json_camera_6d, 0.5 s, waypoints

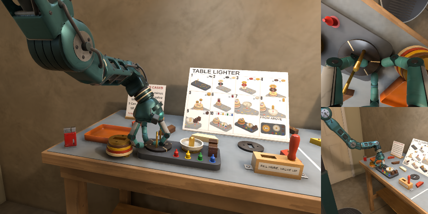R -43 128 656, -4 97 24, -97 -10 23, 36, tips 0 -26 136, 23 13 136, -23 13 136. Base. Camera 300, 4 -97 -24
{"arm": {"position": [-0.043, 0.128, 0.656], "rotation": [-0.249, 0.219, -0.943, -0.967, -0.099, 0.233], "gripper": 0.036, "thumb": [0.000, -0.026, 0.136], "index": [0.023, 0.013, 0.136], "middle": [-0.023, 0.013, 0.136]}, "base": [0.000, 0.000, 0.000]}

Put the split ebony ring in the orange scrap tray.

{"arm": {"position": [-0.044, 0.130, 0.656], "rotation": [-0.249, 0.221, -0.943, -0.967, -0.099, 0.233], "gripper": 0.027, "thumb": [0.000, -0.022, 0.137], "index": [0.019, 0.011, 0.137], "middle": [-0.019, 0.011, 0.137]}, "base": [0.000, 0.000, 0.000]}
